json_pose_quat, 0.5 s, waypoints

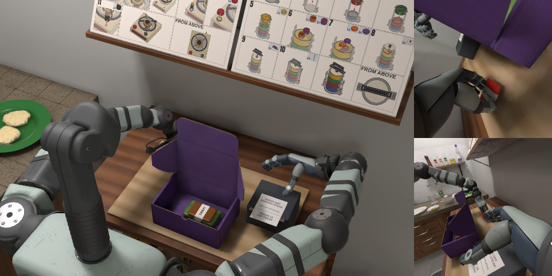R 550 -197 194, -65 58 -49, 67 75 -1, 81, tips 13 -15 101, 18 94 102, 3 94 103, -11 94 100. L 631 70 43, 20 -2 -98, 5 100 -1, 41, tips 12 -12 105, 18 -67 106, 4 -64 105, -11 -60 102. Base. Camera -416 -463 1286, 65 31 -69, 43 -91 -1
{"right": {"position": [0.550, -0.197, 0.194], "rotation": [0.472, -0.309, -0.806, -0.177], "gripper": 0.081, "thumb": [0.013, -0.015, 0.101], "index": [0.018, 0.094, 0.102], "middle": [0.003, 0.094, 0.103], "ring": [-0.011, 0.094, 0.100]}, "left": {"position": [0.631, 0.070, 0.043], "rotation": [0.103, 0.026, 0.994, -0.007], "gripper": 0.041, "thumb": [0.012, -0.012, 0.105], "index": [0.018, -0.067, 0.106], "middle": [0.004, -0.064, 0.105], "ring": [-0.011, -0.060, 0.102]}, "base": [0.000, 0.000, 0.000]}

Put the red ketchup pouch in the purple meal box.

{"right": {"position": [0.549, -0.195, 0.195], "middle": [0.003, 0.093, 0.103]}, "left": {"position": [0.558, 0.168, 0.084], "rotation": [0.112, 0.052, 0.990, -0.069], "gripper": 0.026, "thumb": [0.014, -0.024, 0.103], "index": [0.018, -0.061, 0.104], "middle": [0.004, -0.060, 0.104]}}
